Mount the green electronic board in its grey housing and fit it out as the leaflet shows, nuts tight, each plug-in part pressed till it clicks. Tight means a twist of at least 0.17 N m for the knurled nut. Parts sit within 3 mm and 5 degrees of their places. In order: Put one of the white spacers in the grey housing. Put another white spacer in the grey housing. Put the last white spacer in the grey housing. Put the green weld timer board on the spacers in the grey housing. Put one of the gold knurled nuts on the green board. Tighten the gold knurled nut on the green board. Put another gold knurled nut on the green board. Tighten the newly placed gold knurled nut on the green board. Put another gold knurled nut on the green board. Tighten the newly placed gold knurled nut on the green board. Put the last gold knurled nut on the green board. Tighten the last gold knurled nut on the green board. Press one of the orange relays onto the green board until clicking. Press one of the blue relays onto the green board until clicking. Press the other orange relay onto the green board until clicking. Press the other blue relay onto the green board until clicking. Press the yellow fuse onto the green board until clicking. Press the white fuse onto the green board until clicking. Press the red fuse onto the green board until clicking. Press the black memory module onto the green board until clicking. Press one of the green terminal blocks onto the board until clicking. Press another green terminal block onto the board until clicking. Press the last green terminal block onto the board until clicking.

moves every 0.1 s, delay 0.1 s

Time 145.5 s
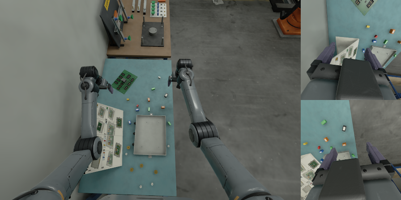C569 R548690352500600500600500497094e556628262 L425686337500600500600500497094e435642247

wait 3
Le504499502
hold
hold
L507502492e509502497
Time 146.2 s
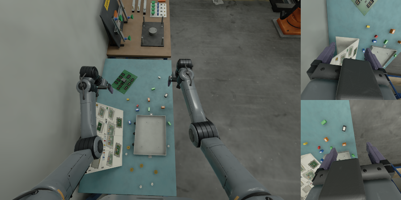C569 R548690352500600500600500497094e556628262 L425686337500600500600500497094e436642248

L515504483
L524507472
L531509463
L534510459
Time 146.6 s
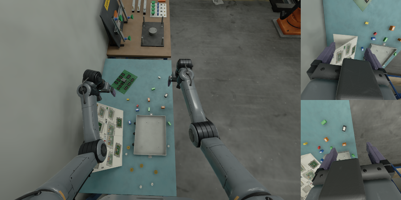C569 R547690352500600500600500497094e556628262 L431688330500600500600500497094e441645242

L534510460
L534510460
L534510460
L535510460
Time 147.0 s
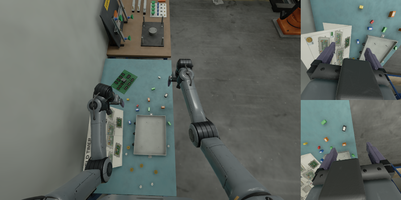C569 R547690352500600500600500497094e556628262 L446692312500600500600500497094e447650223

L534509460
L533509460
L532509462
L525508471
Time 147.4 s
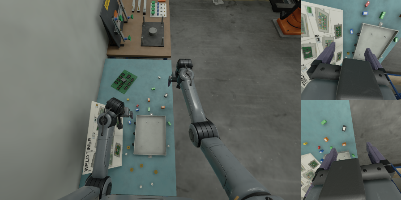C569 R548690352500600500600500497094e556628262 L461696294500600500600500497094e447652206

L516505481
L508502491
L503501497
hold
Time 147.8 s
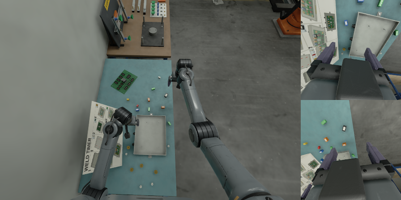C569 R548690352500600500600500497094e556628262 L469698284500600500600500497094e445651199

hold
hold
hold
B499497507
B497491518
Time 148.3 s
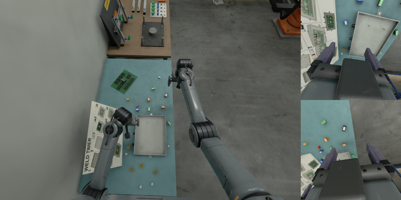C569 R547690352500600500600500497094e556628262 L469698284500600500600500497094e445651199

B495484531
B493478542
B491473553
B490469561
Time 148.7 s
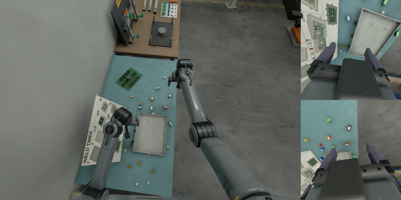C569 R543689352500600500600500499094e553627262 L466697283500600500600500499094e442650199

B490465568
B489463572
B489462574
B489462574
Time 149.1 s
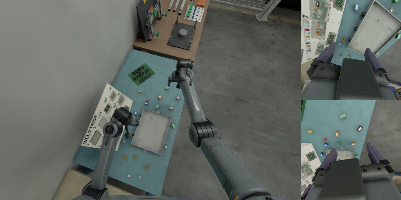C568 R543688352500600500600500499094e553626262 L466696282500600500600500500094e442649199

B490463572
B490466567
B491470559
B492474550
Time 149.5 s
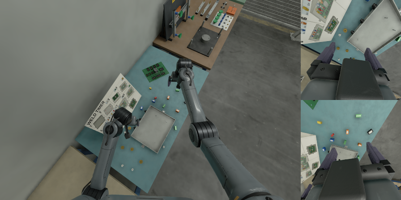C569 R541690351500600500600500499094e552628261 L465698281500600500600500499094e441651197

B493480541
B495486529
B497492517
B498497509
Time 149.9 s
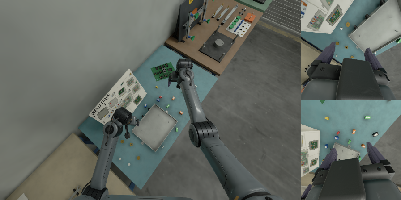C568 R548689355500600500600500497094e557627266 L470697288500600500600500497094e446650203

B493498515
B485497532
B478495548
B475494555
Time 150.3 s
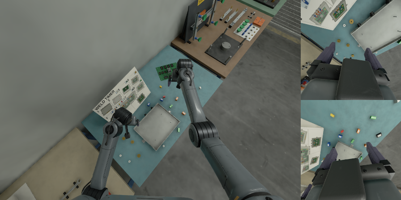C569 R542691352500600500600500499094e554629262 L466699283500600500600500499094e443652199

B476494552
B482495541
B490498524
hold
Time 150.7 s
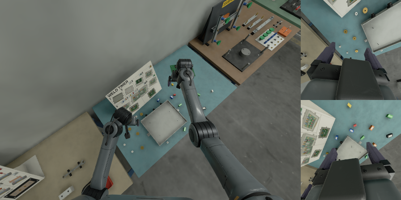C569 R546690351500600500600500497094e556628262 L469698283500600500600500498094e445651199

hold
hold
hold
hold
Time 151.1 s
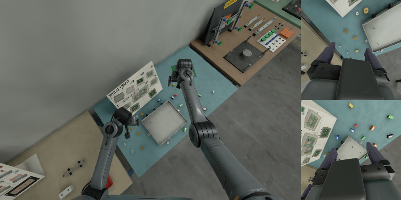C569 R548690352500600500600500497094e556628262 L470698285500600500600500497094e445651199

hold
R500503500e500504500 L500504500e500504500
R500510500e500510500 L500510500e500510500
R500517500e500517500 L500516500e500517500
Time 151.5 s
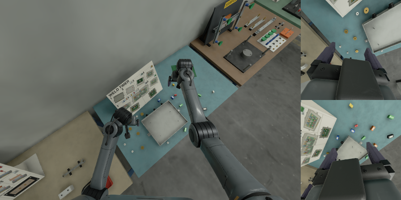C569 R548690352500600500600500497094e556628262 L470699285500600500600500497094e445651199

R500521500e500520500 L500521500e500520500
R500526500e500520500 L500526500e498521500
R500525500e500520500 L500525500e498520500
R500522500e500520500 L500522500e499520500
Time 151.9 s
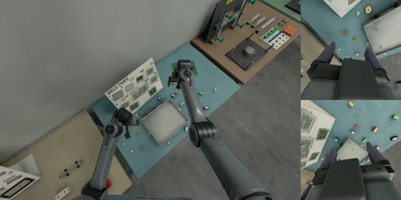C569 R547692348500600500600500496094e555629258 L469700282500600500600500496094e443652196

R500519500e500520500 L500520500e500520500
R500519500e500520500 L500520500e500520499
R500520500e500520500 L500519500e500520499
R500519500e500520500 L500519500e501520500
